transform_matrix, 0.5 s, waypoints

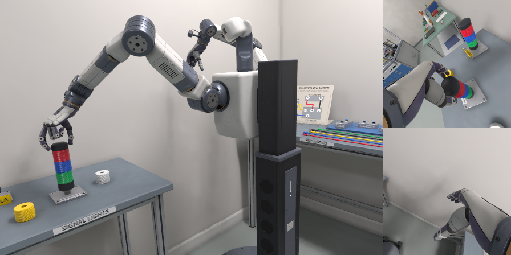R 430 -41 1260, 0 0 -100, 100 0 0, 96, tips 15 -12 123, 21 106 124, 4 106 125, -13 107 122, -28 104 102. L 331 703 1025, 0 0 -100, 5 -100 0, 63, tips 15 -8 125, 24 -86 125, 7 -86 126, -10 -40 66, -22 -39 59. Base. Camera -720 919 1261, 77 -61 -21, -63 -77 -6
right matrix: 0.001 1.000 0.000 0.430 1.000 -0.001 0.000 -0.041 0.000 0.000 -1.000 1.260; gripper: 0.096; thumb: 0.015 -0.012 0.123; index: 0.021 0.106 0.124; middle: 0.004 0.106 0.125; ring: -0.013 0.107 0.122; little: -0.028 0.104 0.102
left matrix: 0.999 0.048 -0.001 0.331 0.048 -0.999 0.000 0.703 -0.001 0.000 -1.000 1.025; gripper: 0.063; thumb: 0.015 -0.008 0.125; index: 0.024 -0.086 0.125; middle: 0.007 -0.086 0.126; ring: -0.010 -0.040 0.066; little: -0.022 -0.039 0.059
base: 0.000 0.000 0.000

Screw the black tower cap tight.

right matrix: 0.001 1.000 -0.001 0.430 1.000 -0.001 0.000 -0.041 0.000 -0.001 -1.000 1.260
left matrix: 0.381 0.925 0.002 0.330 0.925 -0.381 0.000 0.703 0.000 0.002 -1.000 1.024; index: 0.024 -0.085 0.125; ring: -0.010 -0.040 0.065; little: -0.021 -0.039 0.059
